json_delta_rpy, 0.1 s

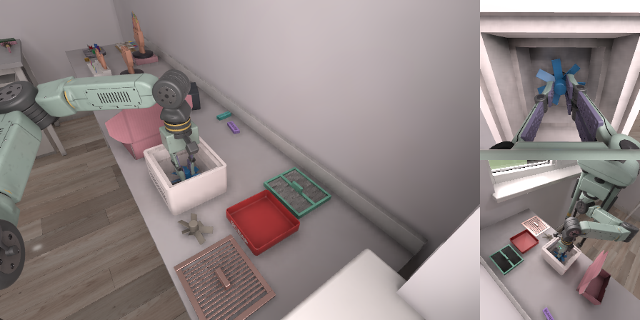R 653 51 47, 0 0 -100, -99 17 0, 19. Camera 391 -431 534, 54 54 -64, 72 -69 2

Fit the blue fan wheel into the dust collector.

{"arm": {"grip": 0.32}}
